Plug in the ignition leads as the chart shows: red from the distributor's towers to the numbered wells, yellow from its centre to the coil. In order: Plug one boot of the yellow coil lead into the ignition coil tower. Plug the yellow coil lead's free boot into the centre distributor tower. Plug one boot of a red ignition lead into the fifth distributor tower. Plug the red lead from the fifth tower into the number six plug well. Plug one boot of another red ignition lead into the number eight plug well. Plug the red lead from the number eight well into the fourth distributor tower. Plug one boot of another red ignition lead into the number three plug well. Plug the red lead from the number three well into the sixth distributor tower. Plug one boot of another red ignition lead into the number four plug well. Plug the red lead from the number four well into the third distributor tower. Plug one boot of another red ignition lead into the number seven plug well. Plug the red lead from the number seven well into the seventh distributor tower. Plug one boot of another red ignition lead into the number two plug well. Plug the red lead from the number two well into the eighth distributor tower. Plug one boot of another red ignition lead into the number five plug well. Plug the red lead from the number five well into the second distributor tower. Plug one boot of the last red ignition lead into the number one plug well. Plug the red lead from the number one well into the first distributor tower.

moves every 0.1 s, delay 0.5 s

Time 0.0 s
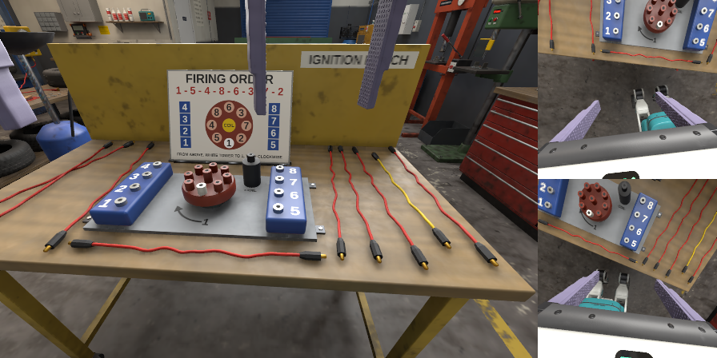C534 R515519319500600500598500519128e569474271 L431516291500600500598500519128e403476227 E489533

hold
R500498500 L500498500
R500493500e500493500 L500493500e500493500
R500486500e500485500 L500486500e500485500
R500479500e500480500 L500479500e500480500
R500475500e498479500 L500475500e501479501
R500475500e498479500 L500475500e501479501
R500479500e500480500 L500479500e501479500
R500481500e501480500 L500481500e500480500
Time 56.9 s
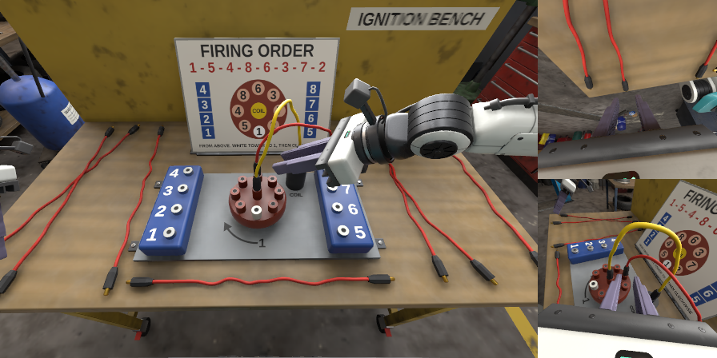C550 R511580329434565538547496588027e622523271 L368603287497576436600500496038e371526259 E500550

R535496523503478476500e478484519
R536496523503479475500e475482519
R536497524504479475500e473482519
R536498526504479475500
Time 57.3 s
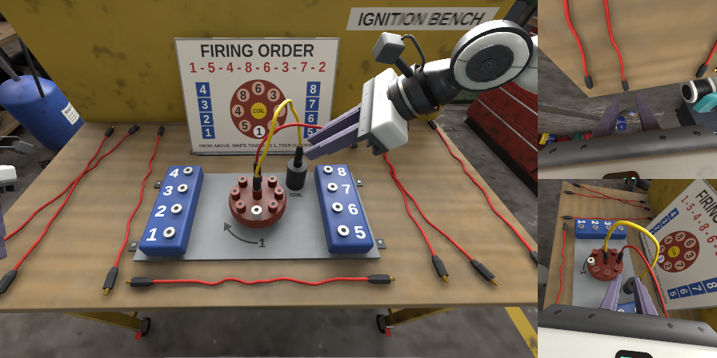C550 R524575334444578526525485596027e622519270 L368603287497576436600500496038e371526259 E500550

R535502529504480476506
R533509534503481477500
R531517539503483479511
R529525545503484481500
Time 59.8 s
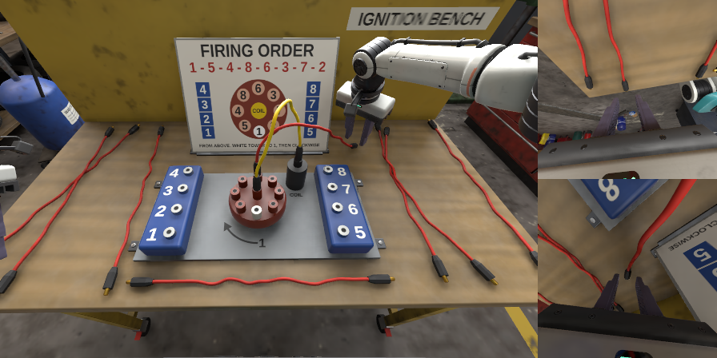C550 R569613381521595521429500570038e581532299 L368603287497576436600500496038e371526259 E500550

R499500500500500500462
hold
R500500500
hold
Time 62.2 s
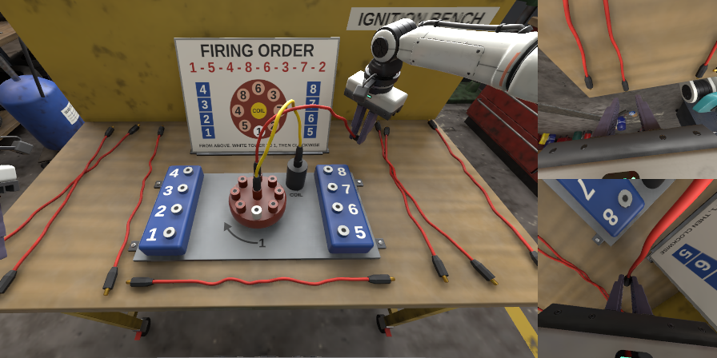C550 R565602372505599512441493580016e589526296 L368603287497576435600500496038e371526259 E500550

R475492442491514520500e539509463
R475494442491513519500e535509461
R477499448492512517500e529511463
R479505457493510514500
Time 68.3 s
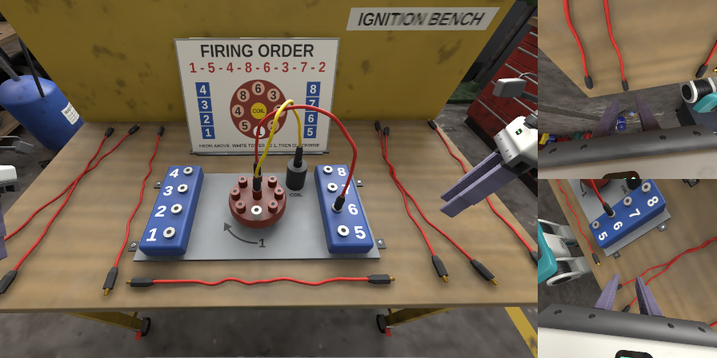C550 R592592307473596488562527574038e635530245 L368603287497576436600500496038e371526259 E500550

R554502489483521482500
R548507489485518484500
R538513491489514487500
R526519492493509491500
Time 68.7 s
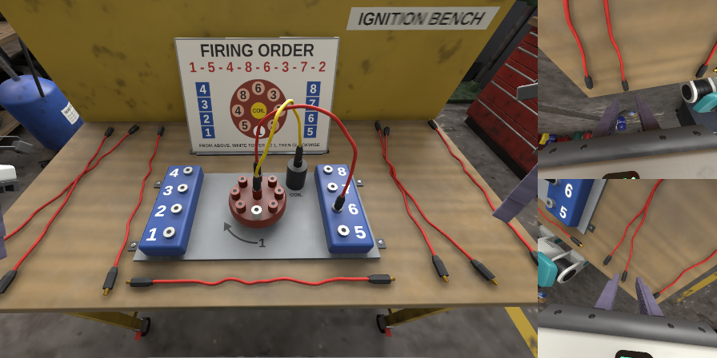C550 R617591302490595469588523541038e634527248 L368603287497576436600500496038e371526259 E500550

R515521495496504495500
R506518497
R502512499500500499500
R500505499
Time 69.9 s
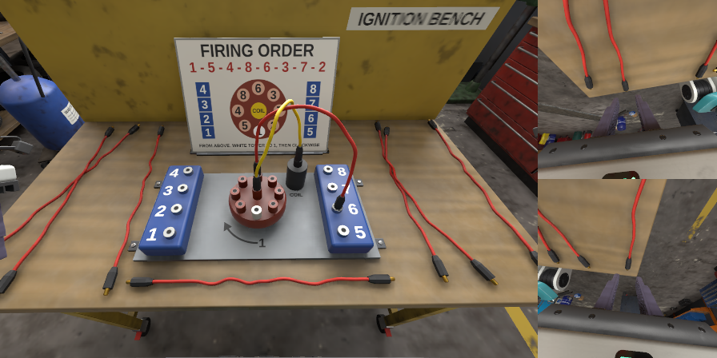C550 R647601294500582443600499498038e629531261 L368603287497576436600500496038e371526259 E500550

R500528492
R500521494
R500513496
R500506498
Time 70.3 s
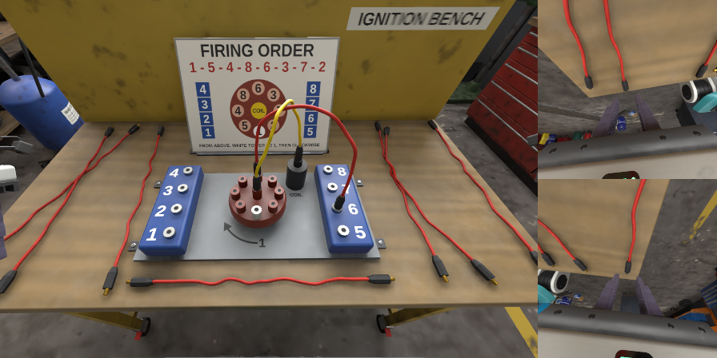C550 R647609292500582443600499499038e629533261 L368603287497576436600500496038e371526259 E500550

hold
hold
R500500500500499501462
hold
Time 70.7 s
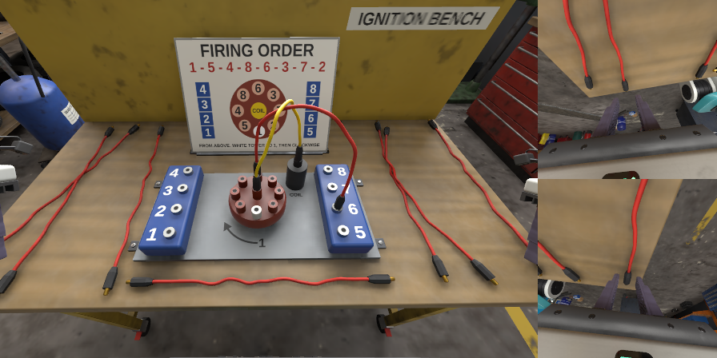C550 R647618289500582443600499498038e630536260 L368603287497576436600500496038e371526259 E500550

R500500500500500500500
hold
hold
hold
hold
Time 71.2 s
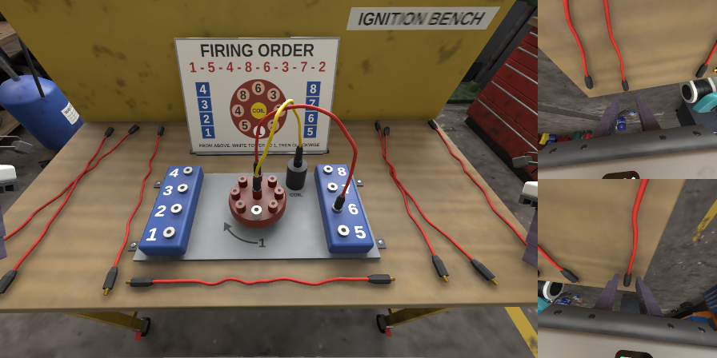C550 R647619289500582443600500499038e630536260 L368603287497576436600500496038e371526259 E500550

hold
R500496500
R499490500
R495484500503498502500
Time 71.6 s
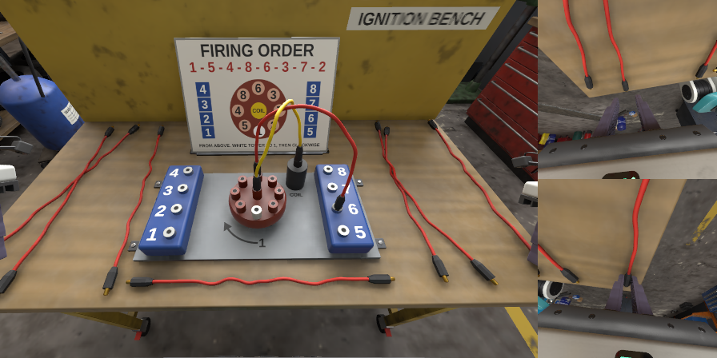C550 R647619289500582443600500499016e630536260 L368603287497576436600500496038e371526259 E500550

R491481498507495505500
R485479496512491509500
R478479495516488513500
R474482494519486515500
R472484493521485516500
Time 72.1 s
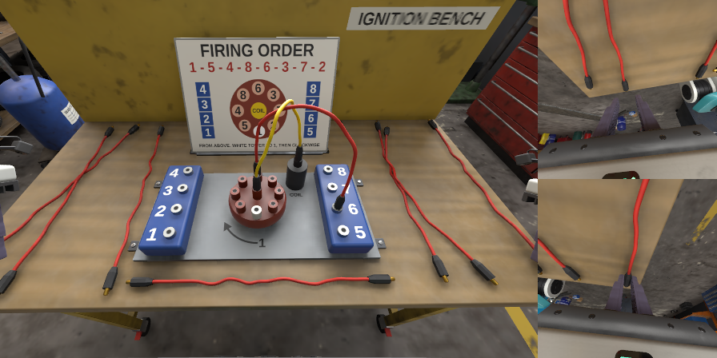C550 R646615289499583444600501500016e631534257 L368603287497576435600500496038e371526259 E500550

R471485493522484517500
R472484493522484517500
R472484492522484517500e495521452
R472485492522484517500e492523455
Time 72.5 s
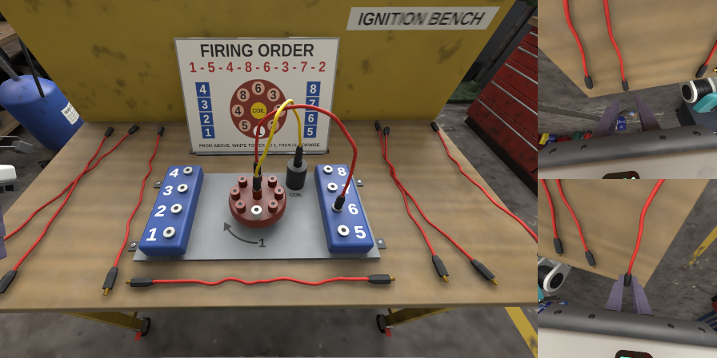C550 R639607287494592461598513516016e636533243 L368603287497576436600500496038e371526259 E500550

R472486492522484516500e489523459
R473486492521484516500
R469487497519485515500
R465489504517488513500
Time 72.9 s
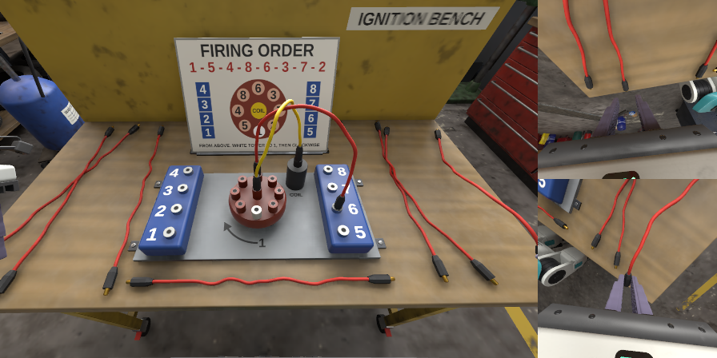C550 R627600284478597490586524545016e638537219 L368603287497576436600500496038e371526259 E500550

R458492514514490510500
R453494522511492508500e502504508
R449495527509493507500e505502515
R447496530508494506500
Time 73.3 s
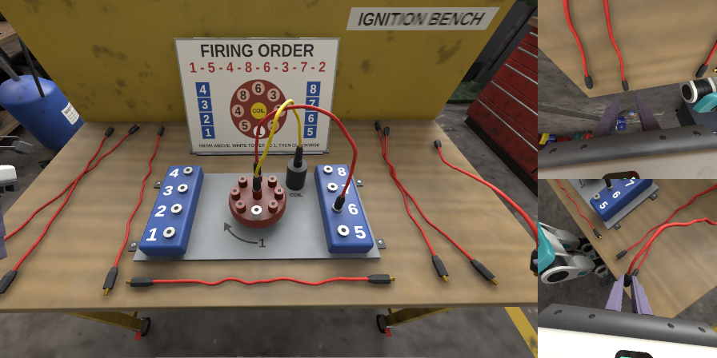C550 R613593281453587515563522574016e632549199 L368603287497576436600500496038e371526259 E500550

R447496532508495506500
R449497534508495506500
R453497537508496506500
R458498542507497505500
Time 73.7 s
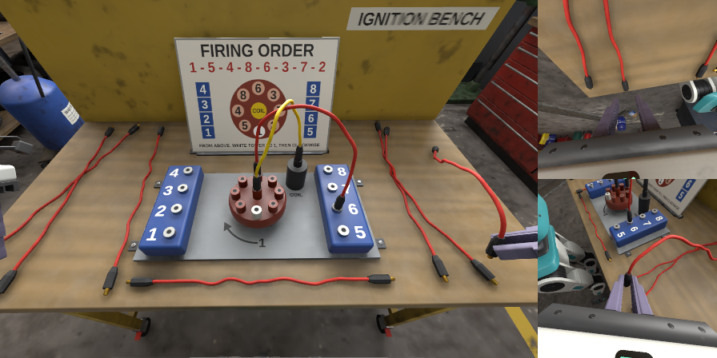C550 R596591288441578522552515584016e632551198 L368603287497576436600500496038e371526259 E500550

R463499548506497504500
R466500552505497503500e497470564
R469502554505498503500e490481563
R469502553505498503500e485489558
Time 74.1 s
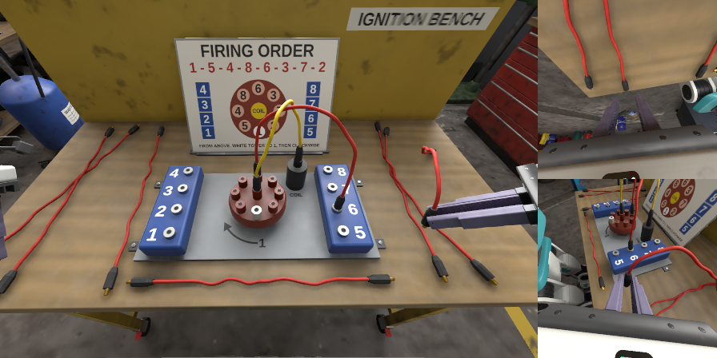C550 R571589305432569525542509590016e637543215 L368603287497576436600500496038e371526259 E500550

R470504547504498503500e482494552
R472507540503499502500e482502543
R477511529502500501500e485510532
R482513518
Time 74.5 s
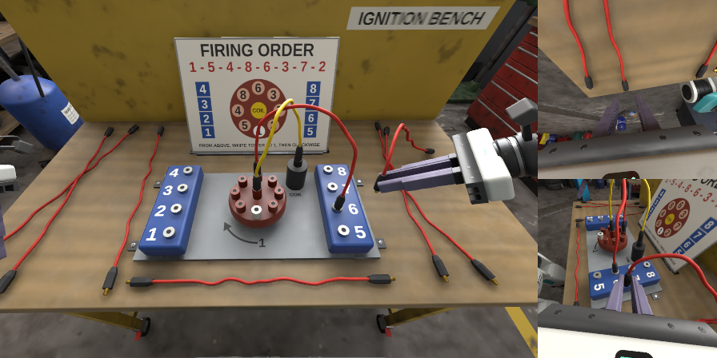C550 R557588323427564526537505593016e638532235 L368602287497576436600500496038e371526259 E500550

R487511510501501500500
R492507505
R497504502
hold
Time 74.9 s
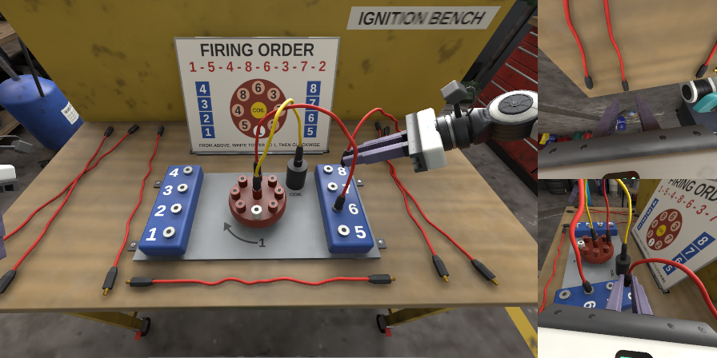C550 R544592343424559526533501594016e629531261 L368603287497576436600500496038e371526259 E500550

hold
hold
hold
hold
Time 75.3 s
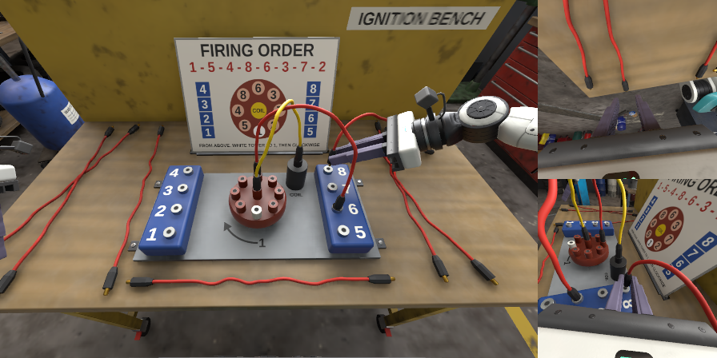C550 R540595346424559527534501594016e627532265 L368603287497576436600500496038e371526259 E500550

hold
hold
hold
hold
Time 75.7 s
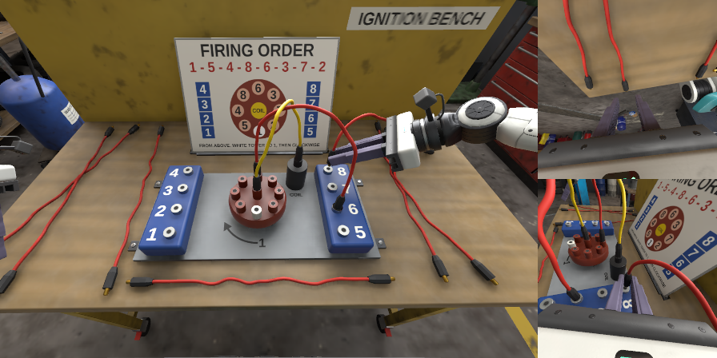C550 R540595346424559527534501594016e627533265 L368603287497576436600500496038e371526259 E500550

hold
hold
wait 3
R500501499501499500500
R501502498502499501500
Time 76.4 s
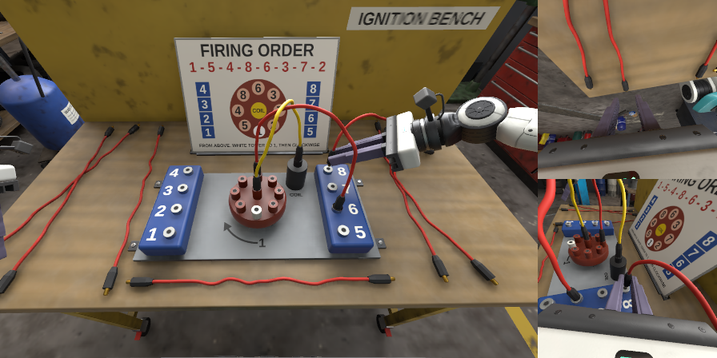C550 R540595346424559527534501594016e627533265 L368603287497576436600500496038e371526259 E500550

R501502498
R500502499
R500504500
R500505501
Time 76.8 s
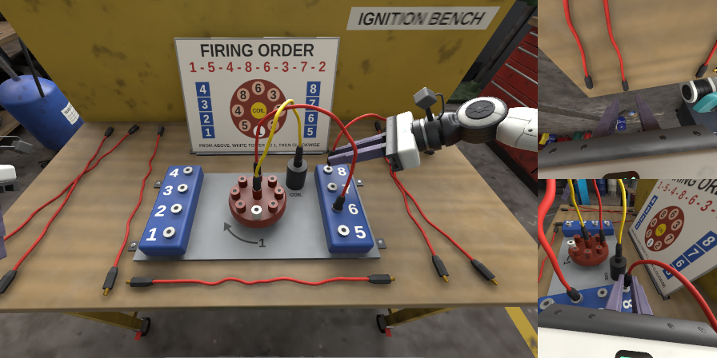C550 R540595346424559527534501594016e627533265 L368603287497576436600500496038e371526259 E500550

R500505501
R501506500
R501506499
R501507499e500507499
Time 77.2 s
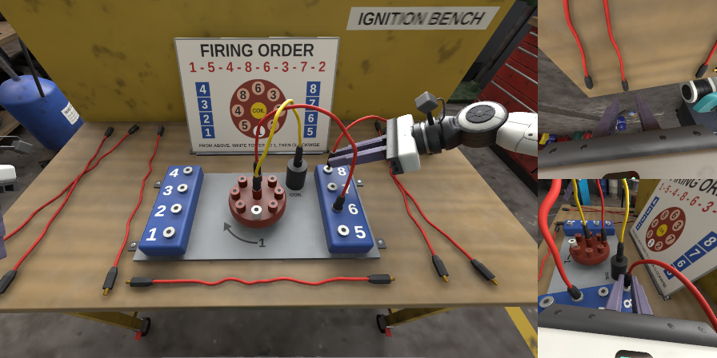C550 R540596345423558527533499594016e627534265 L368603287497576436600500496038e371526259 E500550

R501509499e499508501
R502510499
R502511499
R502513499
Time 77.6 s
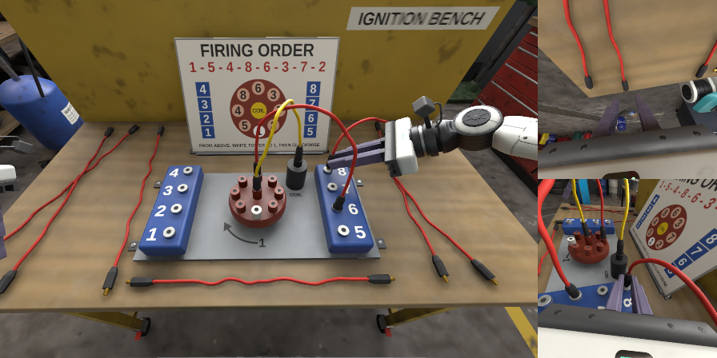C550 R540598345423558528533499594016e627535265 L368603287497576436600500496038e371526259 E500550

R502515499
R502516499
R503515499
R503518499
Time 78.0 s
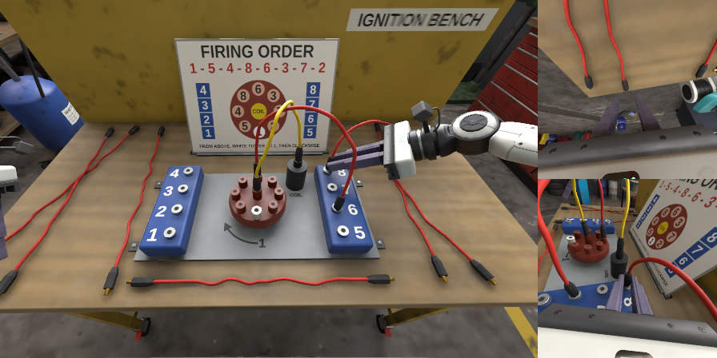C550 R540600346422556528533499594016e627538265 L368603287497577436600500496038e371526260 E500550

R503520499
R501502501499500499500
R501502500499500498500
hold
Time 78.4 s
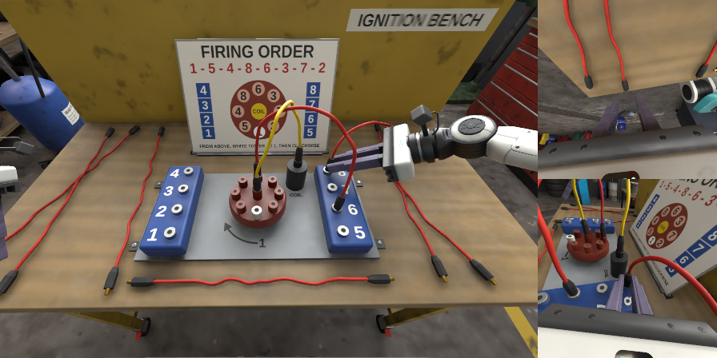C550 R540601346422556528533499594016e627539265 L368603287497576436600500496038e371526260 E500550

hold
hold
hold
R500500500500500500500
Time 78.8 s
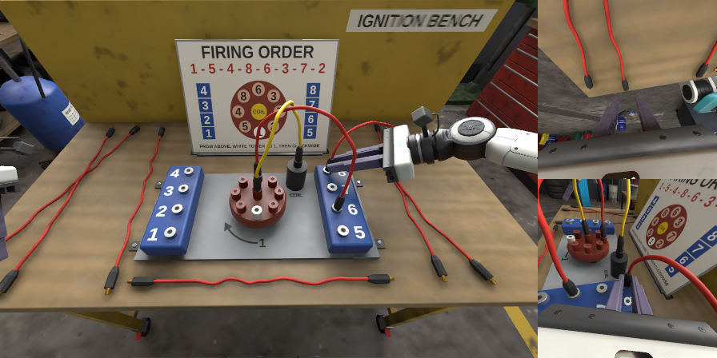C550 R540601346421555528533499594016e627540265 L368603287497577436600500496038e371526260 E500550

hold
hold
hold
R500500500500500500511
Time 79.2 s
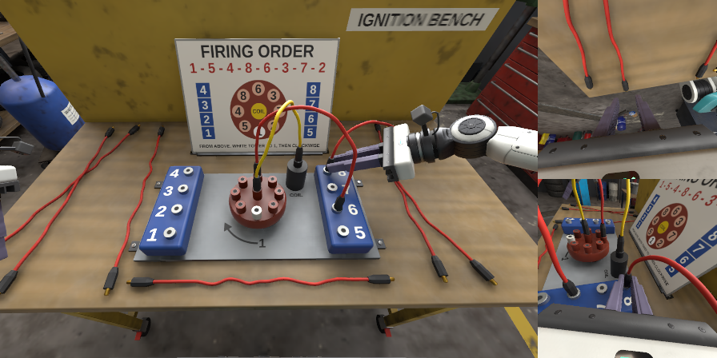C550 R540601345422556528533499594016e627539264 L368603287497576436600500496038e371526259 E500550

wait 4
R504498499499500499500
R510495497499500498500
R519489493499500498500
R526482490
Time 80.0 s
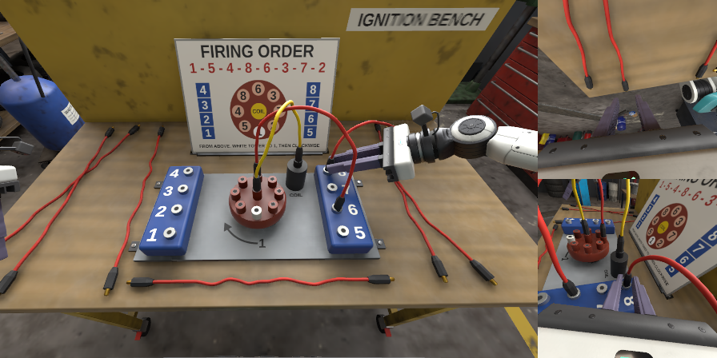C550 R540601345422556528533499594027e627540264 L368603287497576436600500496038e371526259 E500550

R533476488500499497500
R538475486500497493500
R540477485500495486500
R540481486500492479500e503482490
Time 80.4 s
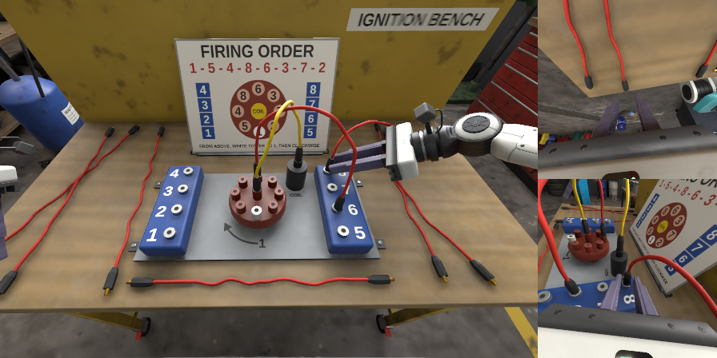C550 R543600344423557527533500594027e629538261 L368603287497576436600500496038e371526259 E500550

R540484488500490474500
R540487492499490471506
R541491502499490469500
R542494515500489469511
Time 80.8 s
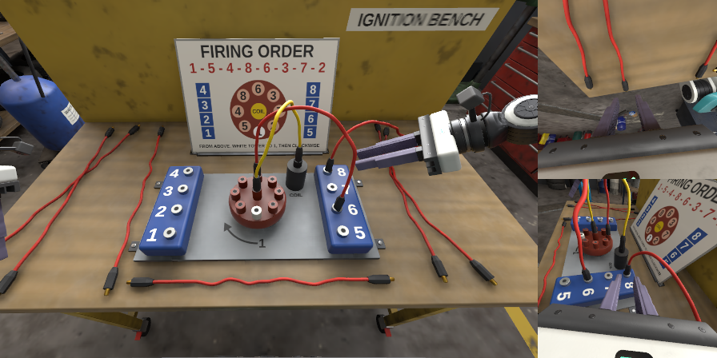C550 R558589339427563526531497595027e634533251 L368603287497576436600500496038e371526259 E500550

R541497528500489469500e478478537
R541500538499490469500e471477542
R542501544500490468500e466480543
R542502546500489468500
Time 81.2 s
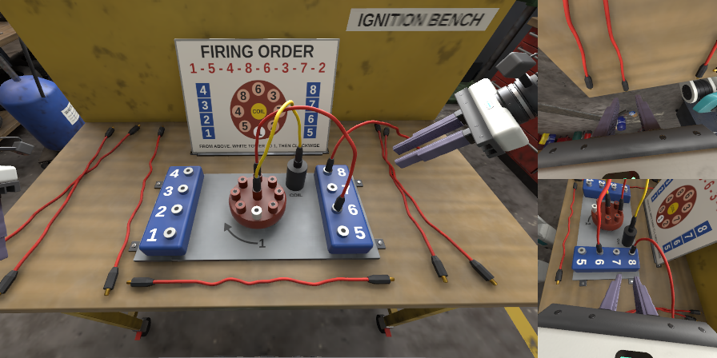C550 R573583334449584518517489598027e633528251 L368603287497576436600500496038e371526260 E500550

R542502546500489469500
R541503546501489469500
R538506542501490471500
R533511537501491475500
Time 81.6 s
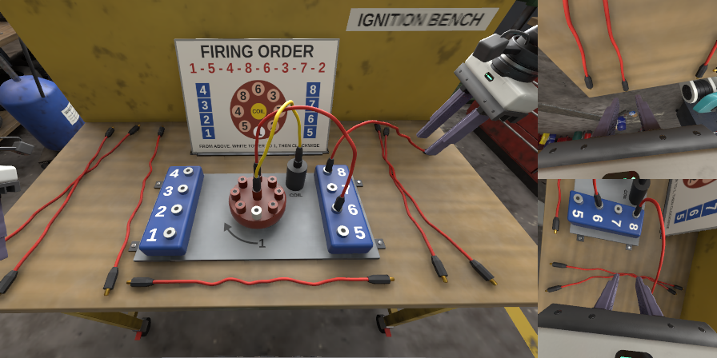C550 R594582347494599512493487599038e621517270 L368603287497576436600500496038e371526259 E500550

R525517527501493482500
R516522517501496489500e486513511
R509521509501498494500e491509507
R504515505
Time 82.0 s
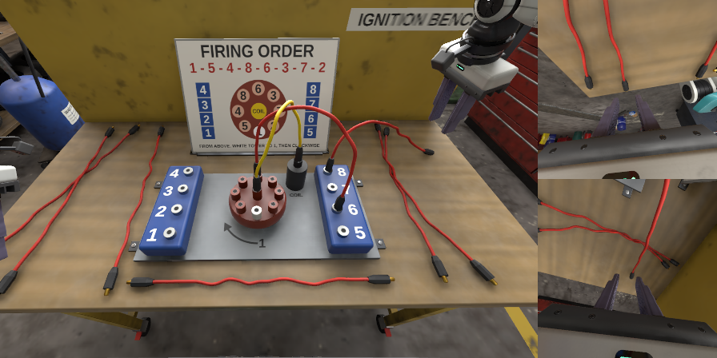C550 R612583366536592514473496596038e605517285 L368603287497576436600500496038e371526259 E500550

R501508502
hold
R499501500
hold
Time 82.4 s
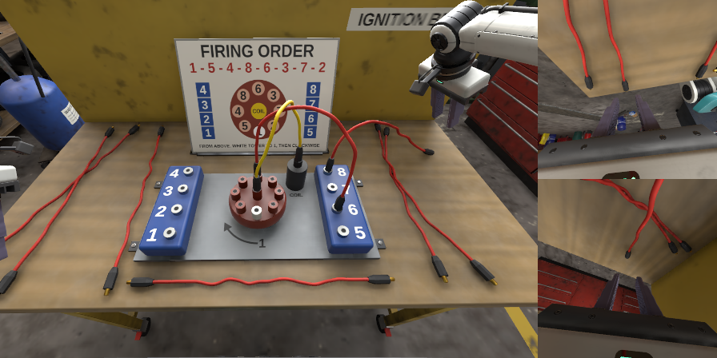C550 R621589375553583517466502594038e599522291 L368603287497576436600500496038e371526259 E500550

R500501500
R501505499500501501500
R501511498500502503500
R502521497500503505500
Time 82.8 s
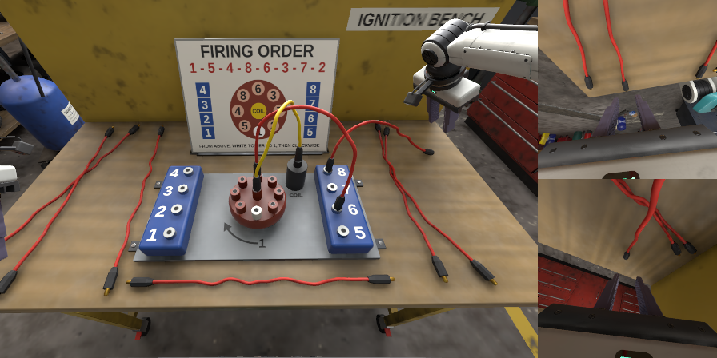C550 R622593377555581518465502594038e598523292 L368603287497576436600500496038e371526259 E500550

R504531496499505507500
R505535496499505506500
R506534498500503505500
R506531500500502503500
R506526501
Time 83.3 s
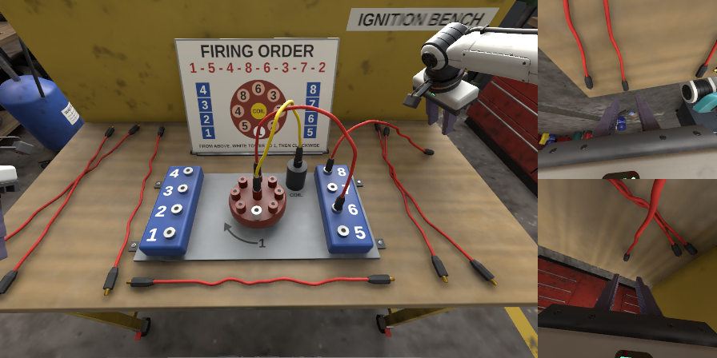C550 R622597376553583517467501594038e598526292 L368603287497576436600500496038e371526259 E500550

R504519502
R504512501
R502506501
hold
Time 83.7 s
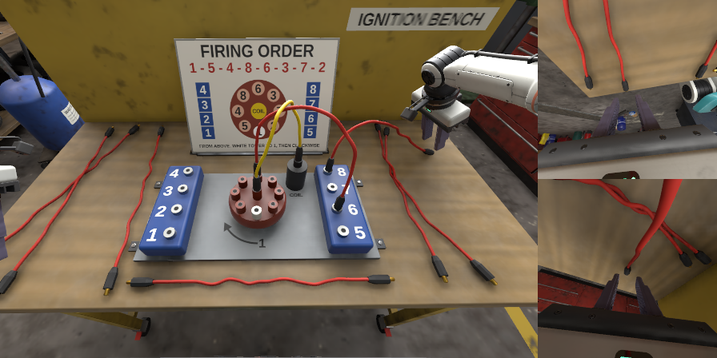C550 R625610375547587514473500596038e597533293 L368603287497576436600500496038e371526259 E500550

hold
R500500500500500500462
hold
hold
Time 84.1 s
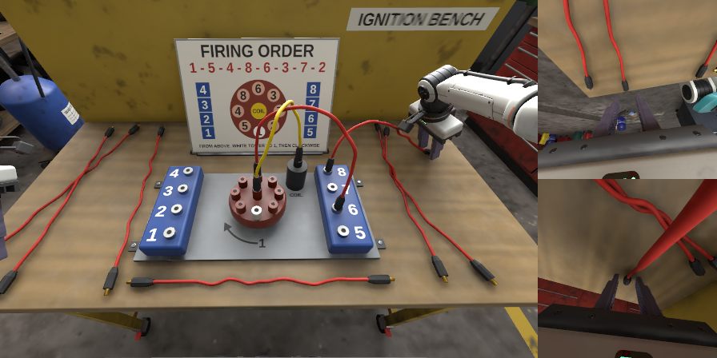C550 R627619375547588513474500596038e594540294 L368603287497576436600500496038e371526259 E500550

hold
hold
hold
R499495500
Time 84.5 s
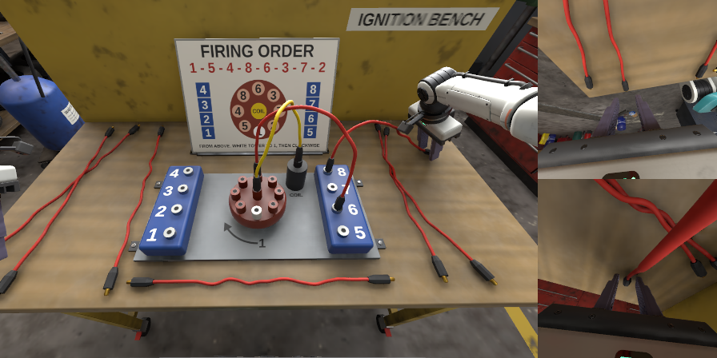C550 R627619375547588513474500596038e594540294 L368603287497576436600500496038e371526259 E500550

R498488500
R493479498502502501500
R486474495503506503500e511476494 Le500500500
R474469491505510505500
R463467488506514507500
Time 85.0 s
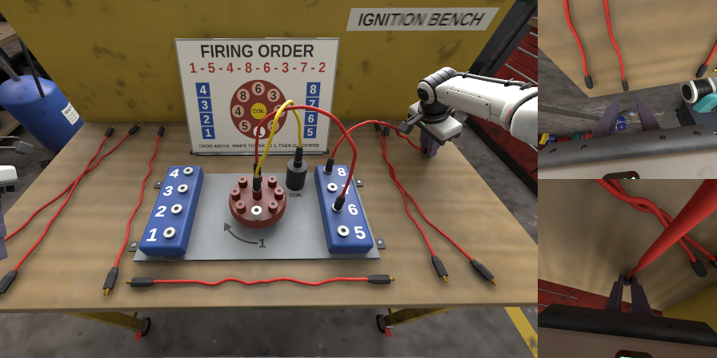C550 R627619375547588513473500596016e594539294 L368603287497576436600500496038e371526259 E500550

R455467486507516508500
R451468485508518509500
R448467484509519509500e503478494
R447466483509520510500e500477495
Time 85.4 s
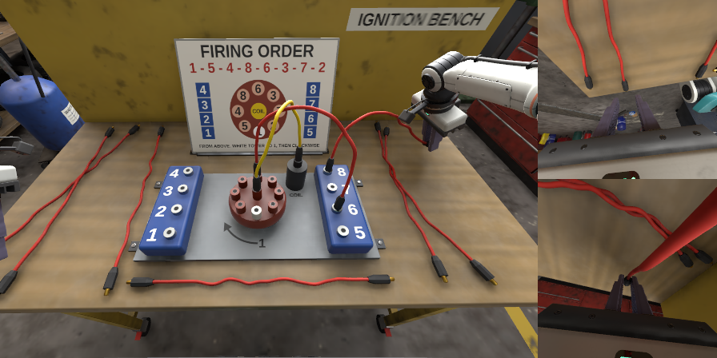C550 R620608373544589514481494598016e599530291 L368603287497576435600500496038e371526259 E500550

R446466482509521510500e498480496
R445465482509521511500e496481497
R447465479510521511500e497480495
R451464476510522511500
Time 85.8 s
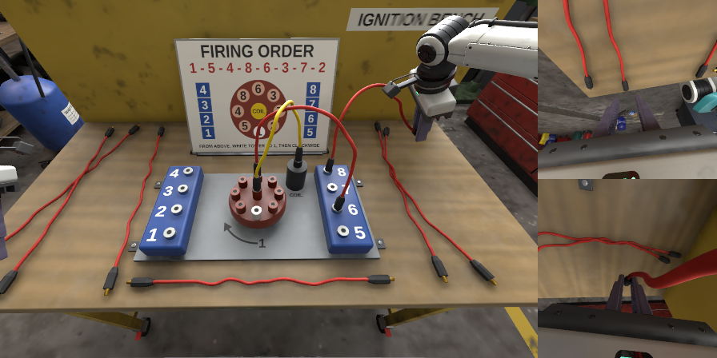C550 R602595368538591515505482598016e603523289 L368603287497576435600500496038e371526259 E500550

R459464470510523511500
R466465465511523512500
R472465460512524513500
R477465456511525513500e513481479
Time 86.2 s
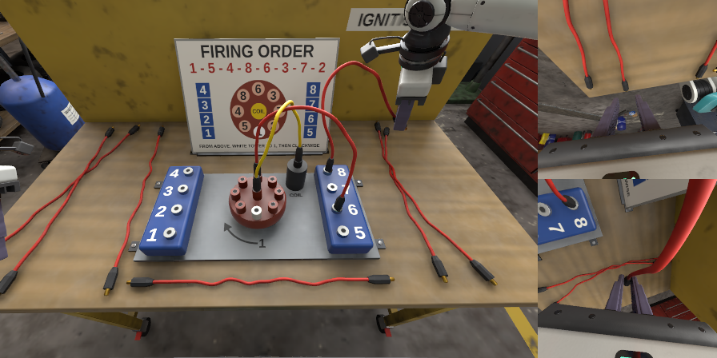C550 R576578359528594520542469586016e602511285 L368603287497576435600500496038e371526259 E500550

R478465455511525513500e510479478
R477465455511525512500
R474469458511524512500
R469475463510522511500
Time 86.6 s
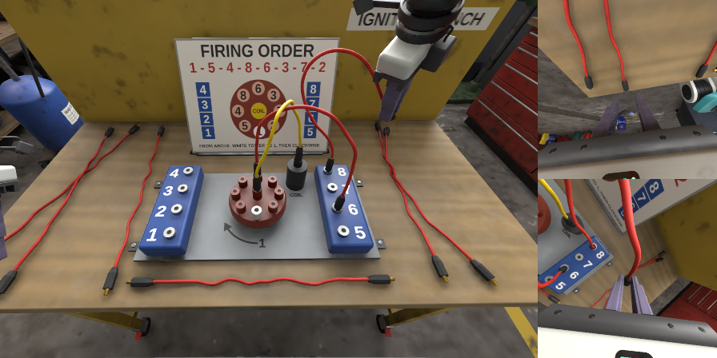C550 R562564347522594528569465563016e605505281 L368603287497576435600500496038e371526259 E500550

R460484473508519509500
R449493483507516508500e461474510
R440502491506513507500e449476515
R436507495505511506500e442482517
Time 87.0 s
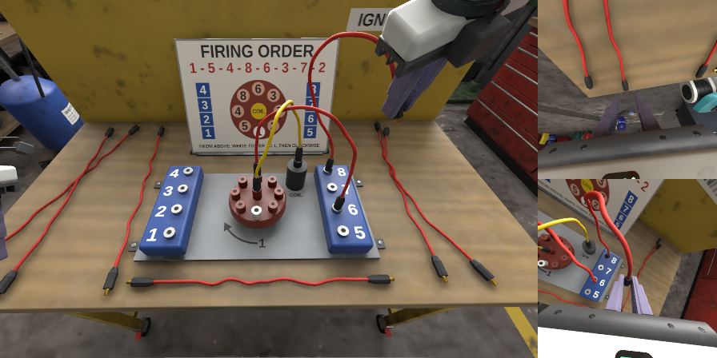C550 R552549327517591538592472527016e609497272 L368603287497576435600500496038e371526259 E500550

R435509497505510506500e438487515
R434509498506510506500e436491511
R434509498506509506500e435495507
R435511498505509506500e436500503
